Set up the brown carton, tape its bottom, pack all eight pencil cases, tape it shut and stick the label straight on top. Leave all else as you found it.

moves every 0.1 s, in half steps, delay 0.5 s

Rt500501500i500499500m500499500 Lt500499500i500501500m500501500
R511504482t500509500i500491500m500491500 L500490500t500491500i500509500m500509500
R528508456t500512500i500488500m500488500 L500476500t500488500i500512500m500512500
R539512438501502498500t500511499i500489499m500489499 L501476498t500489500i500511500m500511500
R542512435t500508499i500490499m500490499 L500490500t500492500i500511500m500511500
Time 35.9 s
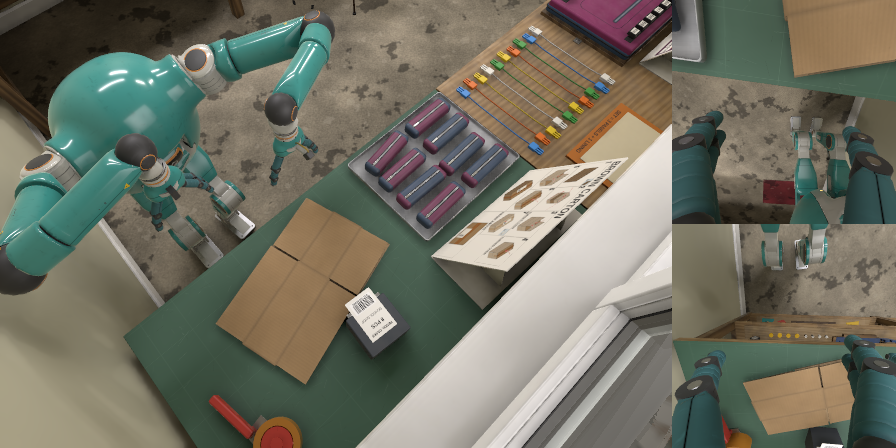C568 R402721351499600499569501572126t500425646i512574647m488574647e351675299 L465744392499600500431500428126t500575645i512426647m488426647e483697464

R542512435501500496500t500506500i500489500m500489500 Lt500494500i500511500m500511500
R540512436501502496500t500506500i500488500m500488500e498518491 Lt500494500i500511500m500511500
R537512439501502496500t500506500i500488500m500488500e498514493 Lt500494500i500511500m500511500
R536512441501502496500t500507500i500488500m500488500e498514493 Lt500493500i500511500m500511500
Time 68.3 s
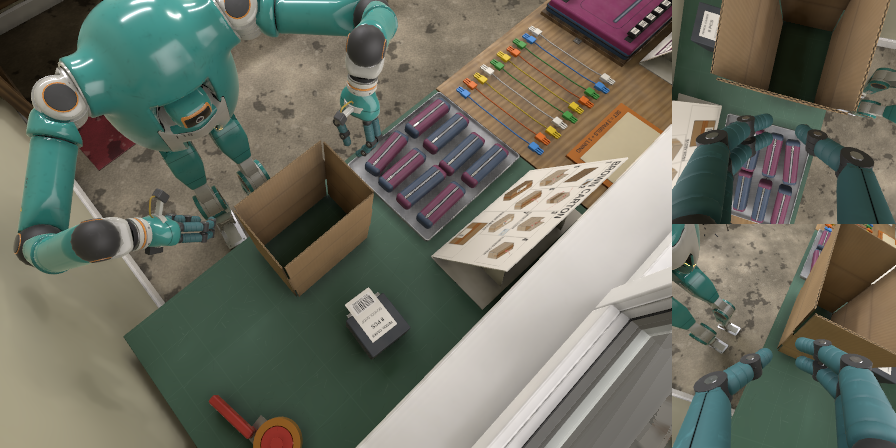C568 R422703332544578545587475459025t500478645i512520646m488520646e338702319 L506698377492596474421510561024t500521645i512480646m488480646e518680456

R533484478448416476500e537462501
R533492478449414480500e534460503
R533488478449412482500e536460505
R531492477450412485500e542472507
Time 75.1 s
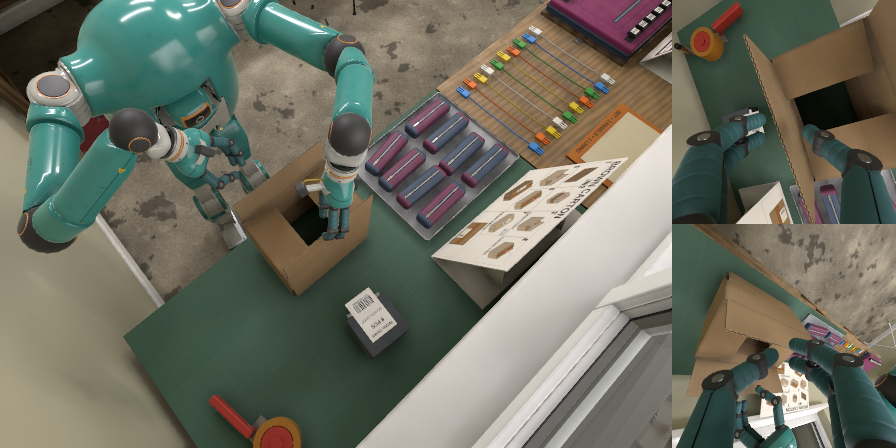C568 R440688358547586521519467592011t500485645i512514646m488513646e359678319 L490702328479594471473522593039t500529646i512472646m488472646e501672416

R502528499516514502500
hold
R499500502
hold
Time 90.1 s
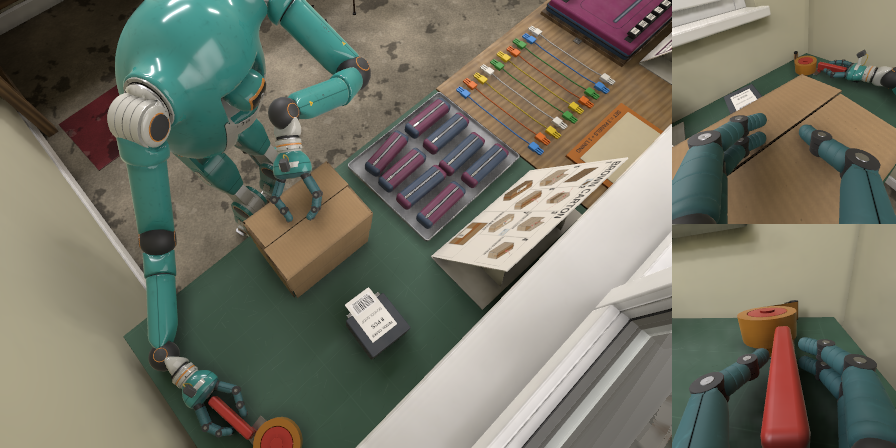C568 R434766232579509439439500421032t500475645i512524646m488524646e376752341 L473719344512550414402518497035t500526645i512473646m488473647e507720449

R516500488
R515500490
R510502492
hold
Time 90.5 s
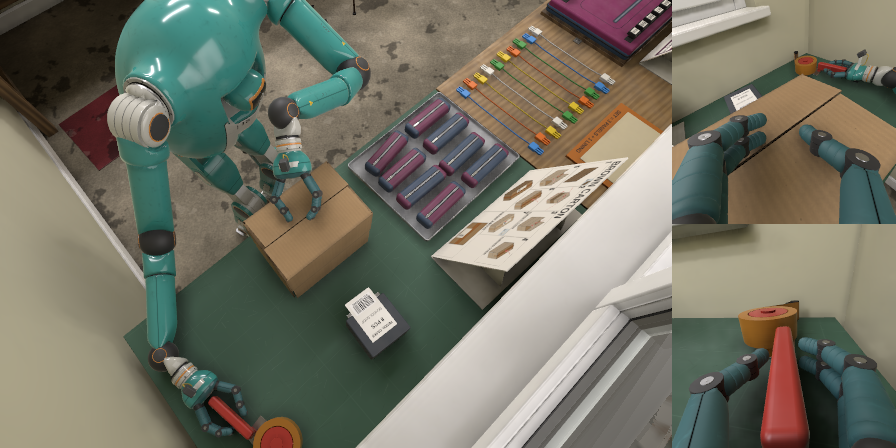C568 R434766232579509440440500420032t500475645i512524646m488524646e376752340 L473719344512550414402518497035t500526645i512473646m488473647e507720449

hold
Rt500504500i500497500m500496500
Rt500507500i500493500m500493500
Rt500507498i500495499m500495499
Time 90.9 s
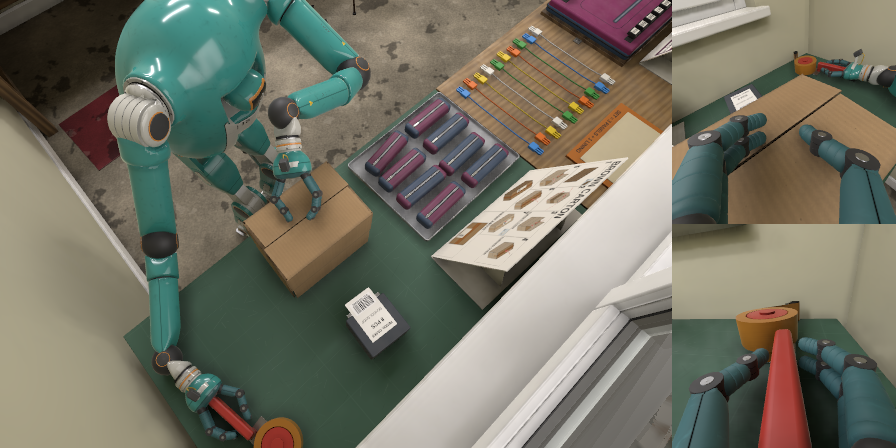C568 R437766230579509440440500420032t500475645i512524646m488524646e379750338 L473719344512550414402518497035t500526645i512473646m488473647e507720449

Rt500502500i500498500m500498500
Rt500499501i500496501m500496501
Rt500498501i500497501
Ri500496500m500496500
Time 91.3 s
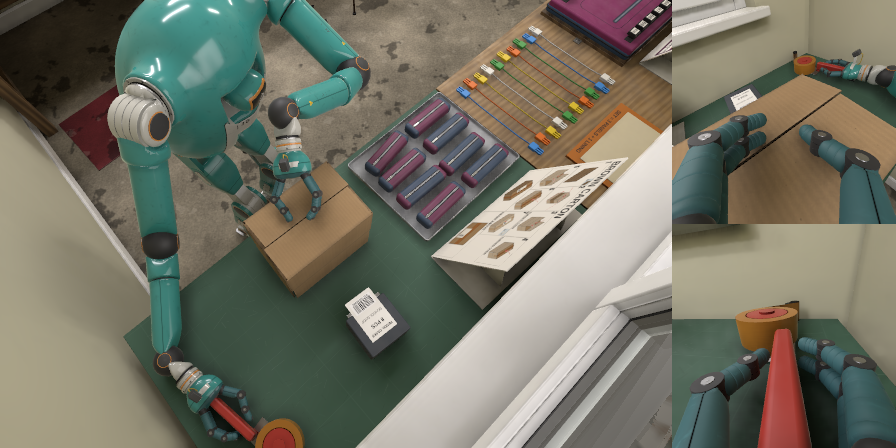C568 R438766229579509440439500420029t500477645i512523646m488522646e379750338 L473719344512549414402518496035t500526645i512473646m488473647e507720449

Rt500511496i500493497m500493497
Rt500521491i500486494m500486493
Rt500525488i500483492m500482491
R500500500t500522490i500484493m500483493
Rt500522490i500483493m500483493
hold
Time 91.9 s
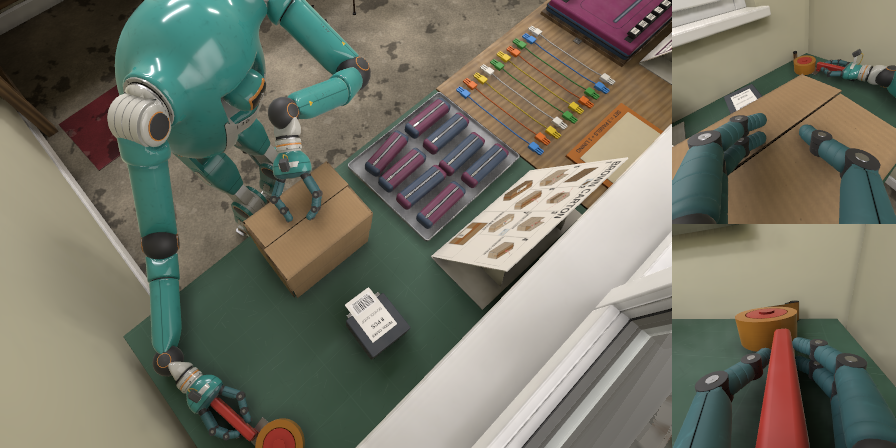C568 R437766229579509440439500420020t500479646i512516647m488516647e379750338 L473719344512550414402518496035t500526645i512473646m488473647e507720449

Ri500484493
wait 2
R499460496511498513500 L501516498
R502422494520494526500 L502524499
R503408497523494529500 L500522500
R504418499526496528500
R507422498526498528500
R507428496525500529500
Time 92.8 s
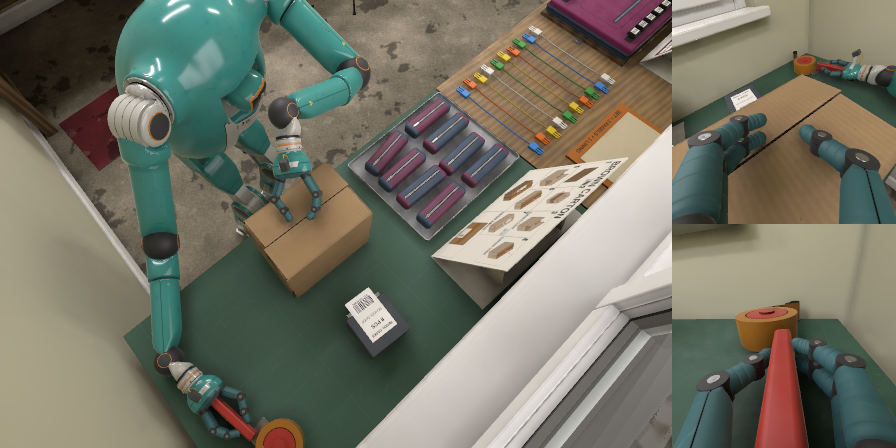C568 R438766229579511440440501420016t500482645i512515646m488515646e379750338 L473719344512549414402518497035t500526645i512473646m488473647e507720449

R505434497525500529500
R503438497523500529500
R502442499523500529500
R502446499525500529500
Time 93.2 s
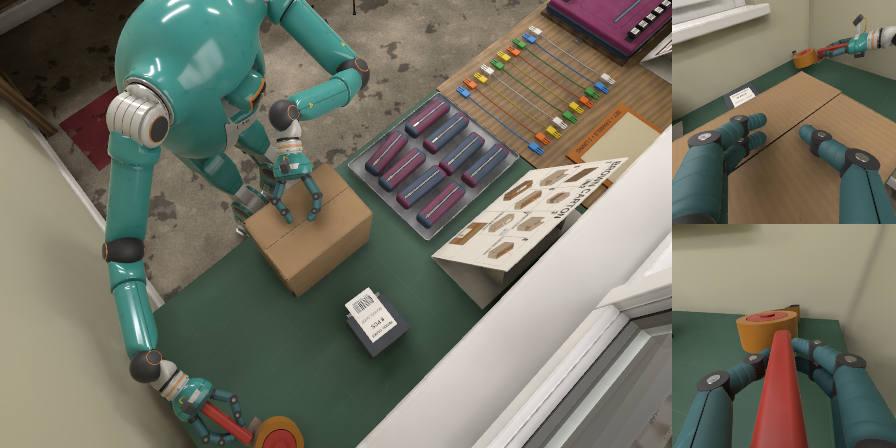C568 R438748229575539447442501418016t500482645i512515646m488516646e363737328 L473721344512549414402518496035t500525645i512473646m488473647e507721450

R502452499525500529500
R502456499523500529500
R502462499523500529500
R502466501521500528500
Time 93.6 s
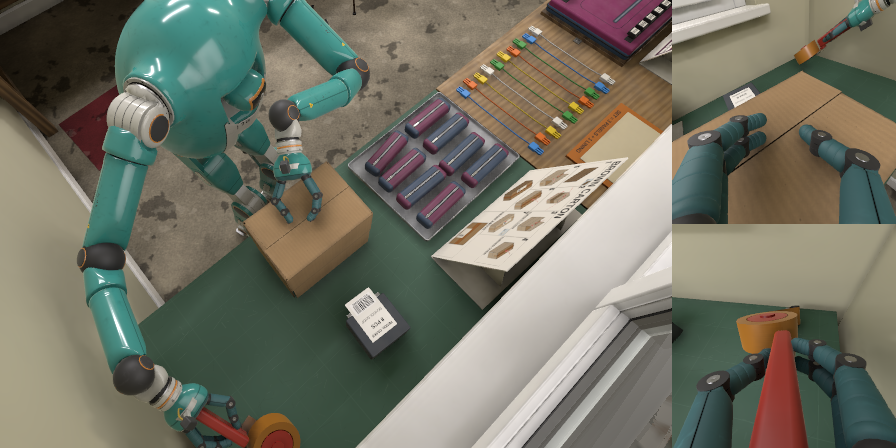C568 R439735228563564456442501419016t500482645i512515646m488515646e363718317 L473721344512549414402518496035t500525645i512473646m488473647e507721450

R503468505520500526500
R505470512520500526500
R520464534517500521500
R539458564510500511500
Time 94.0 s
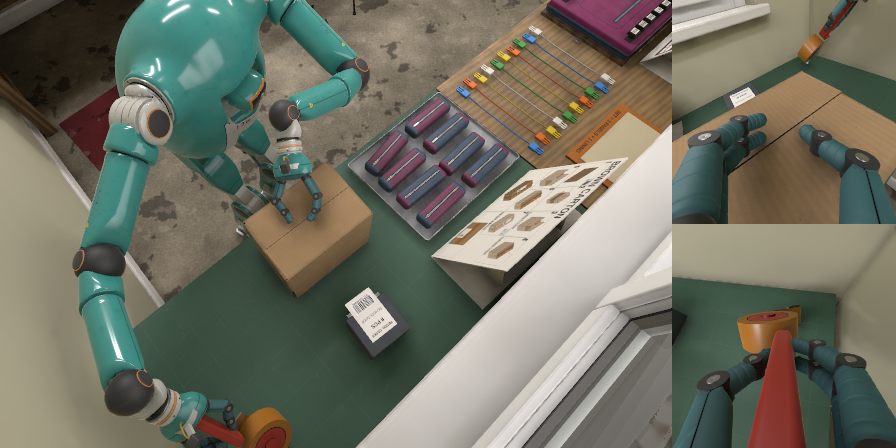C568 R439726228546584469441503419016t500482645i512515646m488515646e373700308 L473721344512549414402518496035t500525645i512473646m488473647e507721450

R551458582505500505500
R551458588505500503500 L501510498504500499500
R557456591505498503500e495502503
R557458591e494482498
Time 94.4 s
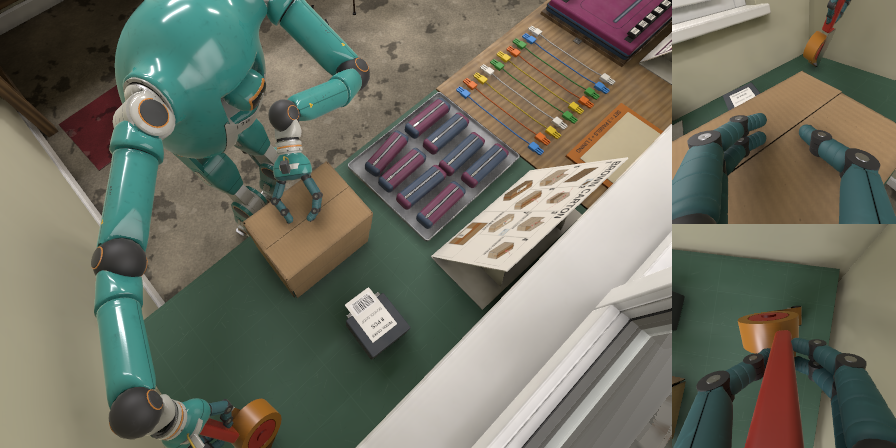C568 R438720231527595484440503420016t500482645i512515646m488515646e391687305 L473721344512549414402518496035t500525645i512473646m488473647e507721450

R541470565504500501500e496480501
R518486527
hold
hold
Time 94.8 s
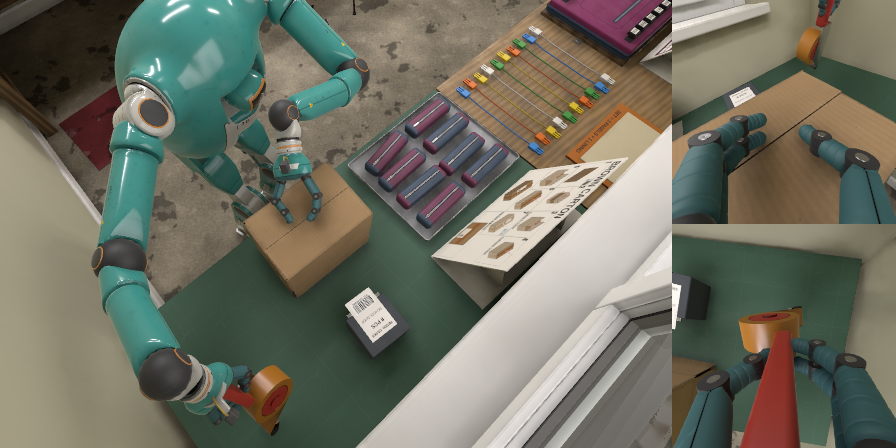C568 R448712248521597487440503420016t500482645i512515646m488515645e391688305 L473721344512550414402518496035t500525645i512473646m488473647e507721450

hold
Rm500484495
hold
R502498501
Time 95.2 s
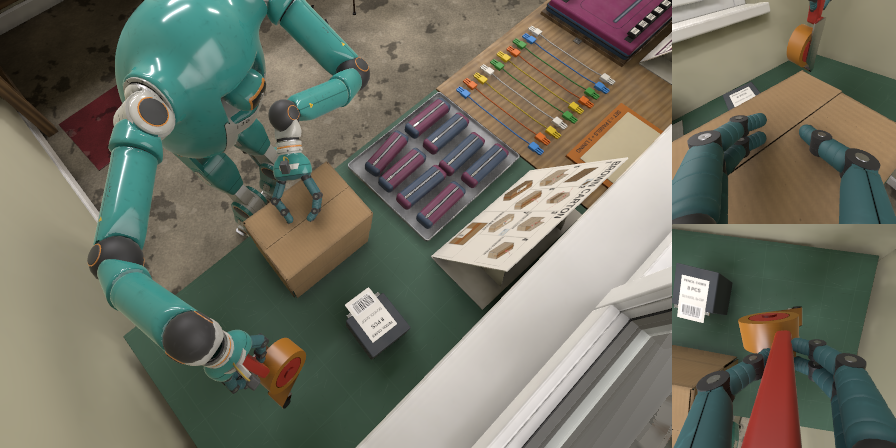C568 R455707259519598489440503420016t500482645i512515646m488515646e391685305 L473721344512550414402518497035t500525645i512473646m488473647e507721450

R502496501501500498500
hold
hold
Rt500521490i500485494m500485494
hold
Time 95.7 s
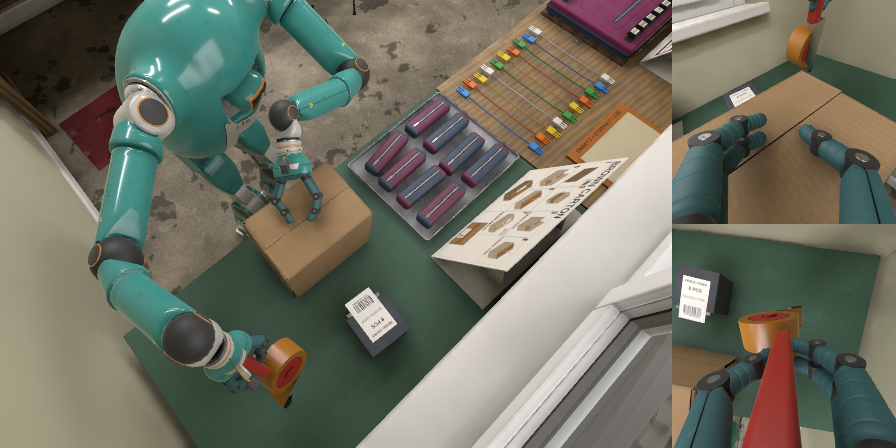C568 R455707259519597489440503420016t500482645i512515646m488515646e391685305 L473721344512550414402518497035t500525645i512473646m488473647e507721450

R502498501 L502510501 B500500499
R506498502501498498500 L503510503 B501500497
R510498503 L505510503502498501500 B501501496
R514498504500498500500 L505510503 B501501494
R515498506498496499500 L507510506502498499500 B501502493
R517498505 L509510506502496499500 B502502491
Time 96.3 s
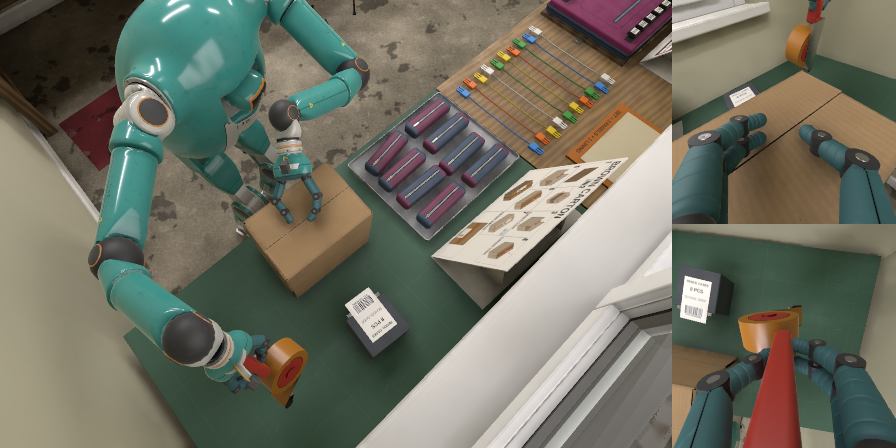C568 R455707259520597489440504420016t500482645i512515646m488515646e391685305 L473721344512550414402518497035t500525645i512473646m488473647e507721450

R521498506501496498500 L510510509502496501500 B503502490
R525498507500494500500 L511510511502496501500 B503502488
R529498508500494500500 L513510512502494499500 B503502487
R530496510501494498500 L513510512502494499500 B503502486
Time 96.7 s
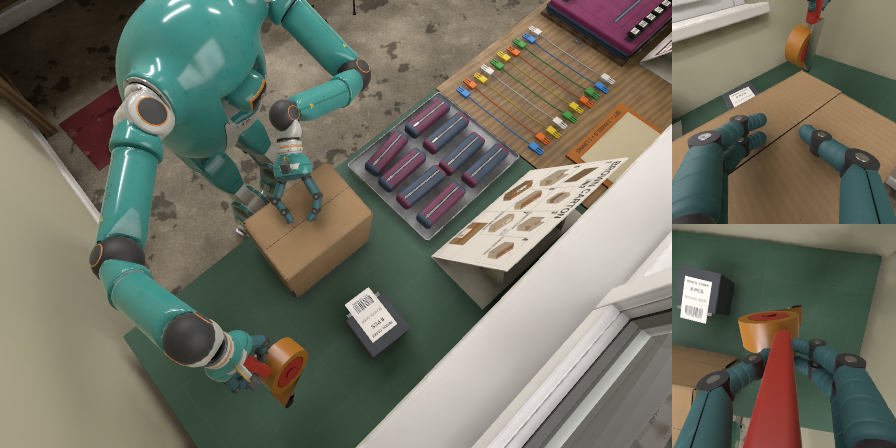C568 R455707259520597489440504420016t500482645i512515646m488515646e392685306 L473721344512550414402518497035t500525645i512473646m488473647e507721449

R532496511501494498500 L515510512502494501500e506500510 B503503484
R534498511500494500500 L515510514502492501500e508500510 B504503483
R538498512500492500500 L517510515502492499500 B504503482
R539498510501492498500 L517510515502492499500 B504504481
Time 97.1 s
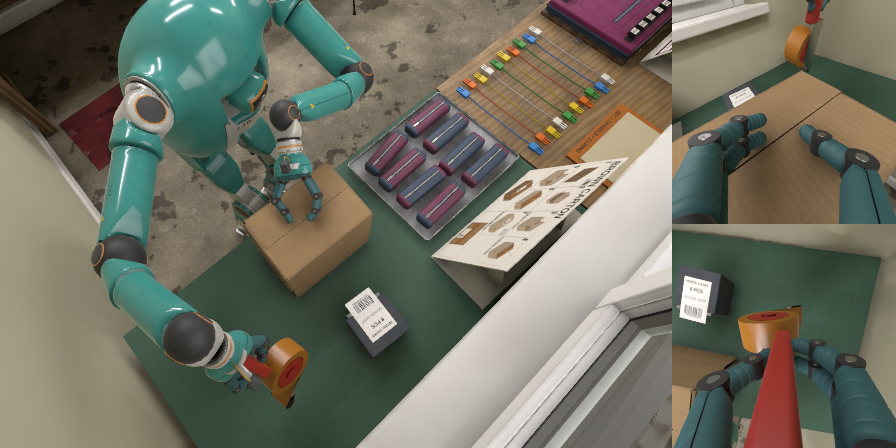C568 R455707259520597489440503420016t500482645i512515646m488515646e392685306 L473721344512550414402518497035t500526645i512473646m488473647e509722448

R540498513501492498500 L518510517502492501500 B504504480
R542498515498492499500 L518510517502492501500 B505504479
R546498514500492500500 L520510518502490499500 B505504478
R546498512501492498500 L520510518502490499500 B505504477
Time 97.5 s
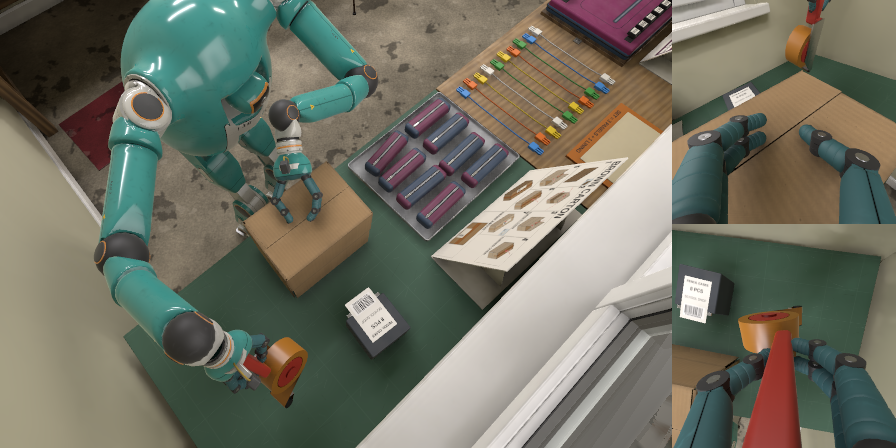C568 R455707259520597489440503420016t500482645i512515646m488515646e393685307 L473721344512550414402518496035t500525645i512473646m488473647e512722445

R546496514501490498500 L520510520502490501500 B505504477
R547498517500490500500 L520510520502490501500 B506504477
R550498515500490500500 L520510520504490499500e510502511 B506504476
R550498515501490498500 L522510520502490499500e510500511 B505504476
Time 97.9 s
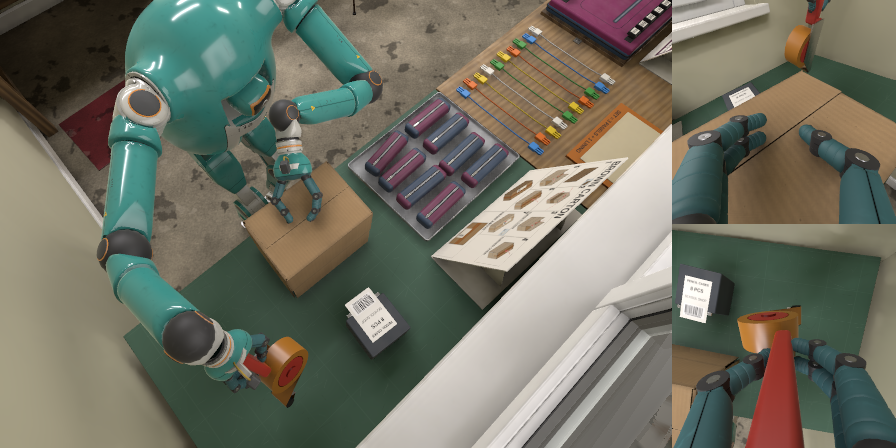C568 R455707259520597489440503420016t500482645i512515646m488515646e394685309 L473721344512550414402518497035t500525645i512473646m488472647e515723441

R548498515499490498500 L522510520502490499500 B505505476
R549498517498490499500 L520510520502490501500 B506505475
R552496516500490500500 L522510520502490501500 B506504475
R552498516501490498500 L522510520502490499500 B505504476
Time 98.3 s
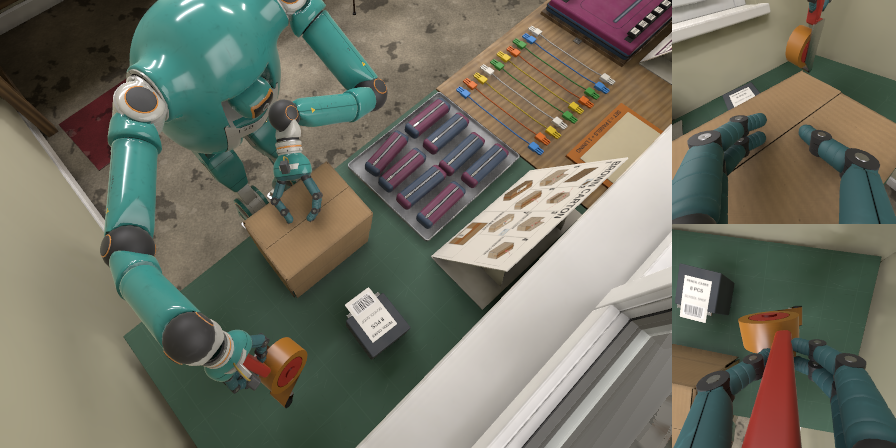C568 R455707259520597489440503420016t500482645i512515646m488515646e396685311 L473721344512550414402518496035t500525645i512473646m488472647e519725436

R546498514501492498500 L520510518502490499500 B505504476
R546496514500492500500 L520510520502490499500 B505505476
R548496515500490500500 L520510520502492501500e508502510 B506505476
R548498515501490498500 L520510520502492501500e508500508 B506504477
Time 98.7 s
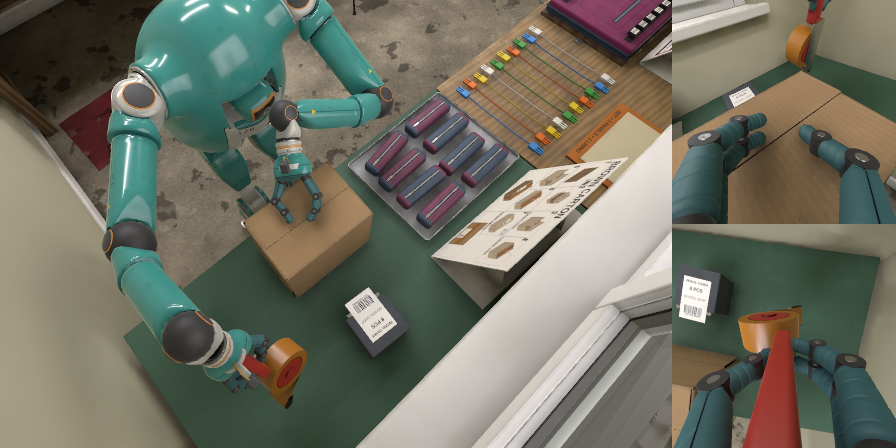C568 R455707259520597489440503420016t500482645i512515646m488515646e397684313 L473721344512550414402518496035t500525645i512473646m488472647e522726430

R544498514501492498500 L518510517504492499500e506502510 B505504478
R542498513500492500500 L516510517504492499500e504504509 B504504479
R542498513498492499500 L516510517502492499500 B504504479
R542498513501492498500 L516510517502492499500 B505503480
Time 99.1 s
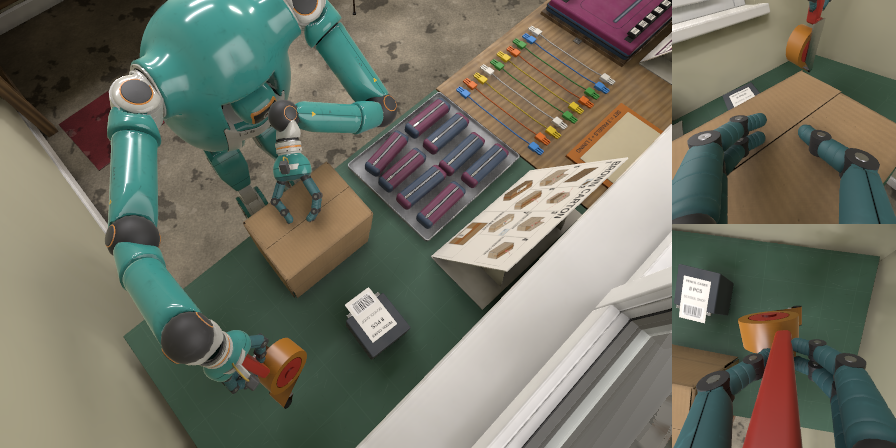C568 R455707259520597489440503420016t500482645i512515646m488515646e398682315 L473721344512549414402518497035t500524645i512473646m488472647e525727424

R539496510501492498500 L515510514502492501500 B505503481
R535498509500492500500 L513510512502492501500 B504503482
R532498511500494500500 L513510512502494499500 B503503483
R530498510501494498500 L511510511502494499500 B503503485
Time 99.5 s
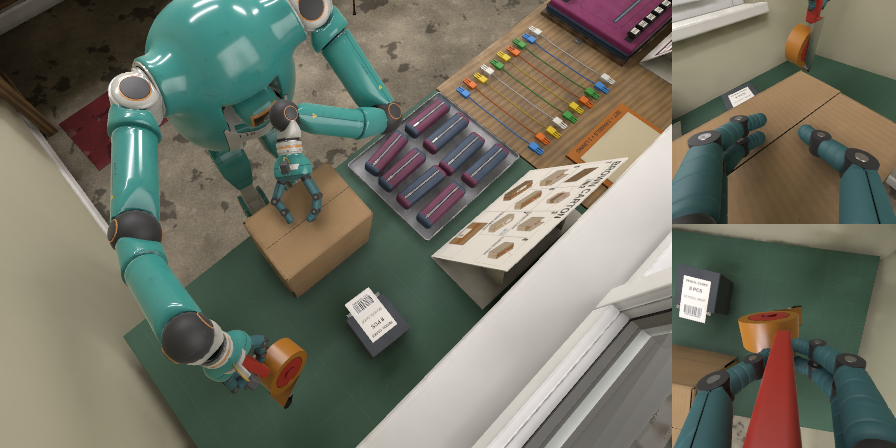C568 R455707259520597489440503420016t500482645i512515646m488515646e400681318 L473721344512550414402518497034t500524645i512473646m488472647e528727418

R527498507501494498500 L511510511502494499500 B503503486
R525498507500496500500 L510510511502494499500 B503502487
R523498506500496500500 L510510509 B503502488
R519498505501496498500 L507510506502496499500e505498503 B503502490
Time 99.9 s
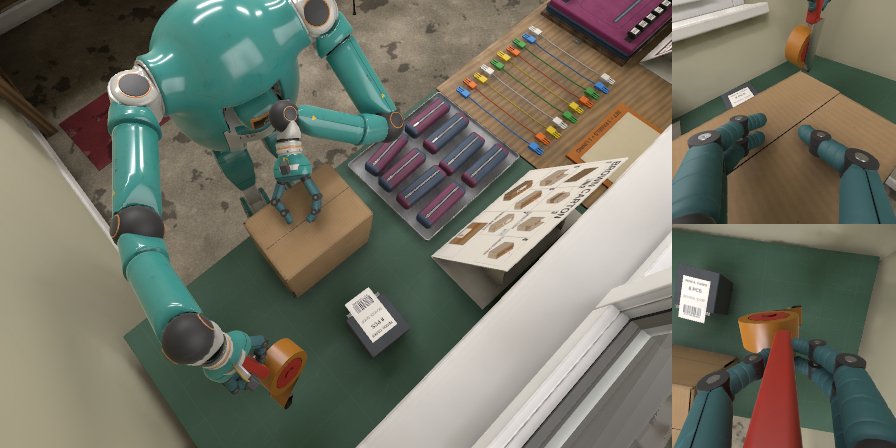C568 R455707259520597489440503420016t500482645i512515646m488515646e401680319 L472721343512550414402518497034t500524644i512473646m488471647e529728413

R517498505501496498500m500486495 L507510506 B502502492
R515496504 L505510503502498499500 B501501493
R509498504500498500500 L503510503 B501501495
R505498503 L502510501502498501500 B501501496
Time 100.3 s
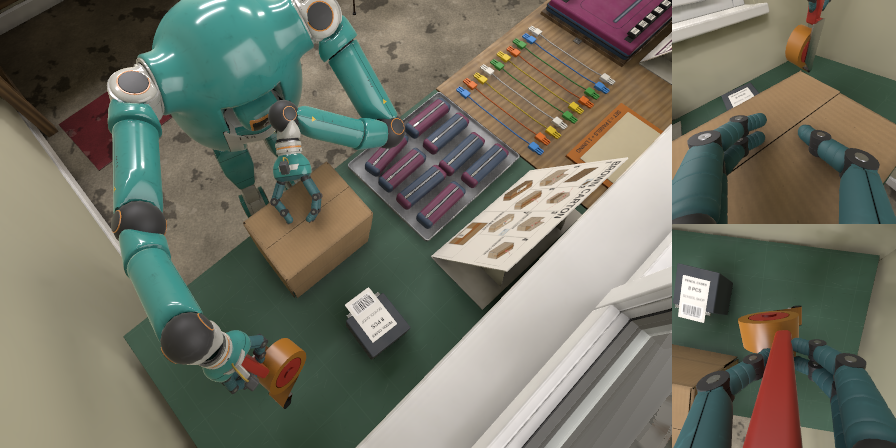C568 R454707259520597489440503420016t500482645i512515646m488515646e402678321 L472721344512550414402518497034t500524644i512473646m488471647e529729409

R504498501 L502510501
R502498499
hold
hold
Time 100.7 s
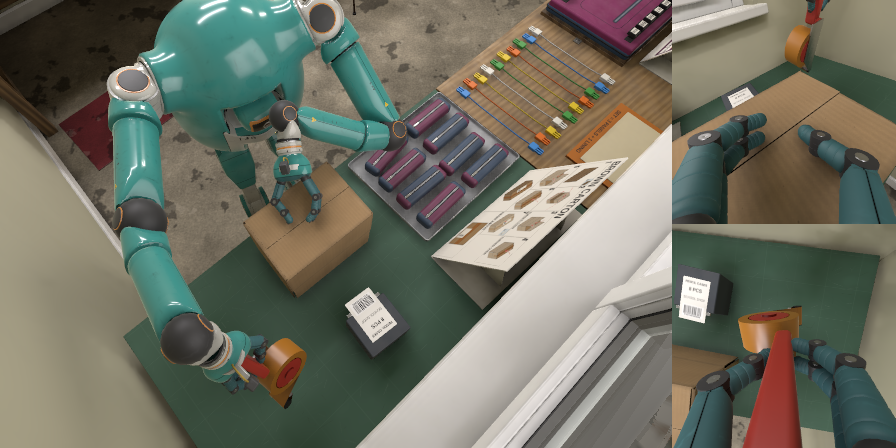C568 R455707259520597489440504420016t500482645i512515646m488515646e403677322 L472721344512550414402518497034t500524644i512473646m488471647e530729406

R500500500 L500500500500500500500
R500502500 L500504500
R500504500e502488507 Le504492516
Re507476512 Le507480529
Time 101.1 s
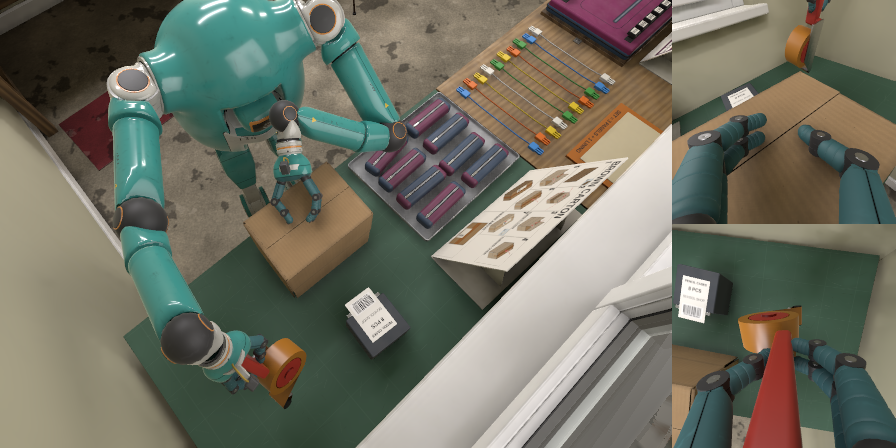C568 R454707259520597489440504420016t500482645i512515646m488515646e403677322 L472721344511549414402518497034t500524644i512473646m488471647e530729406

Re509466521 Le509470536
Re517464523 Le506472539
R498500499e514468518 L500510500e503480530
R498500499e529448530 L500508500e503472536
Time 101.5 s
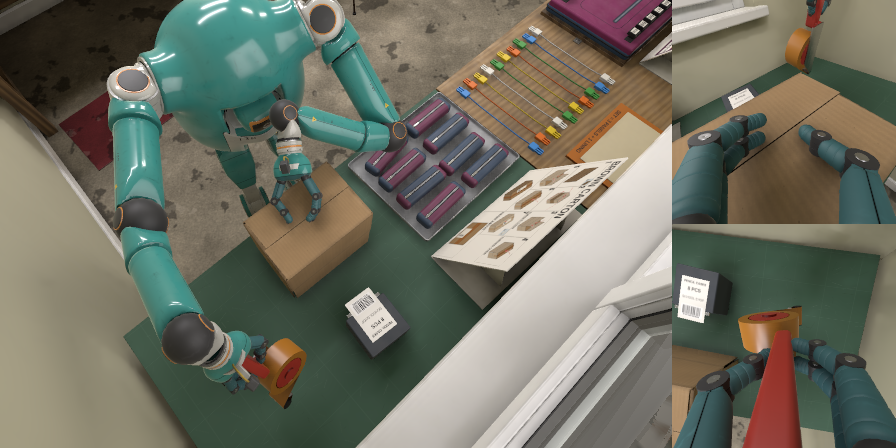C568 R455708259520597489440504420016t500482645i512515646m488515646e403677322 L472721344511549414402518497035t500525645i512473646m488472647e530729406

R500480500e523446529 Le505468528
R499506504e511486511
Re501508498
hold
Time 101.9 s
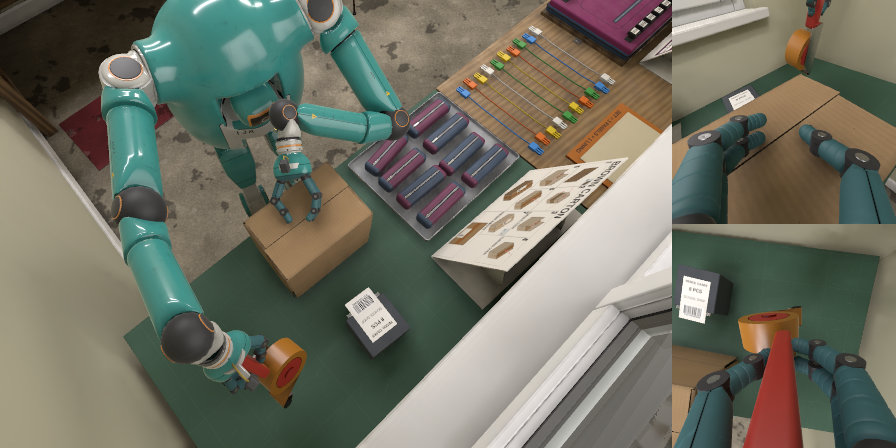C568 R455708259520597490440504420016t500482645i512515646m488515646e405672325 L472721344511549413402518497036t500525645i512473646m488472647e532723411

hold
hold
hold
R493482513503502497500 L501508498
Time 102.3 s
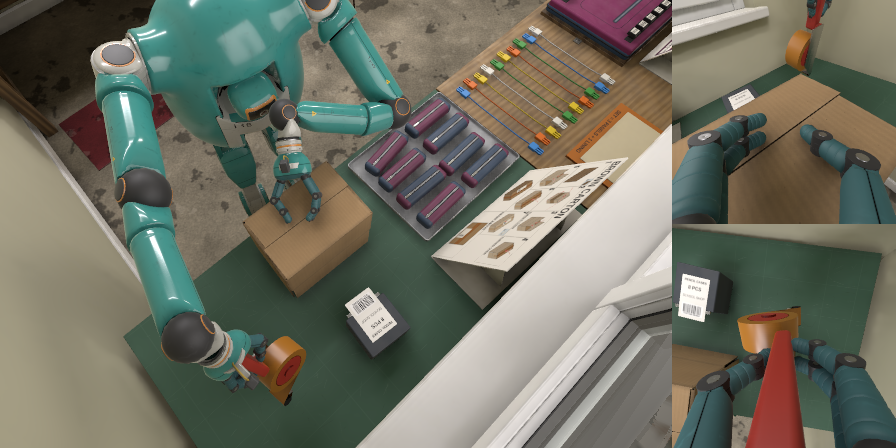C568 R454708259520598490439504420016t500482645i512515646m488515646e409665330 L472721344511549413402518497036t500527645i512473646m488472647e532719417

R483468526503502495500 L502512499502500499500
R475462533504502493500e427534479 L502516501
R474462535504502491500 L502516501
R467452545507504489500 L504522499504498499500
